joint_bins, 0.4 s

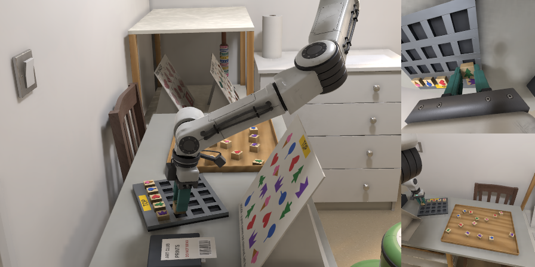R joints -79 67 109 70 -79 -56 -16, 761 282 52, 16 -9 -98, -34 93 -14, 29. Torso joints 532. Base. Camera 611 1366 660, 8 -93 -36, -100 -7 -3

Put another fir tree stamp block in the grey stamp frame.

129 125 128 124 129 128 130 0 128 128 128 128
